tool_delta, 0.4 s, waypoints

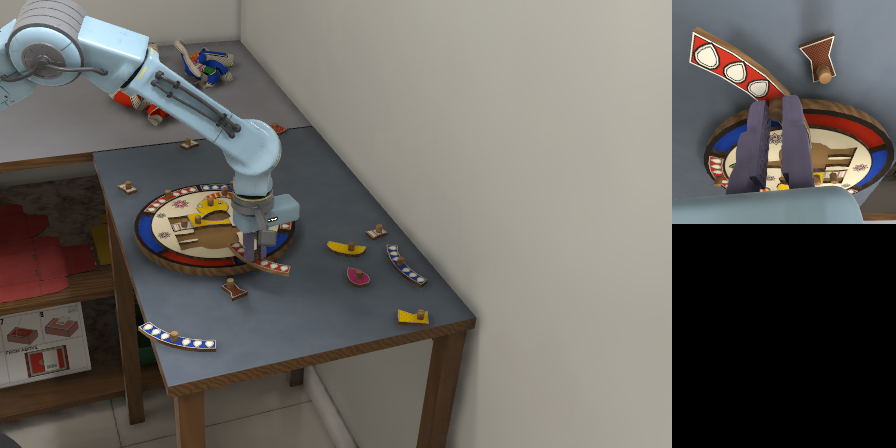R -94 758 1113, 0 100 -1, -85 0 -53, 11. Base. Camera 831, 3 53 85, 100 -6 0

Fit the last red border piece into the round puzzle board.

R451540500500500466489
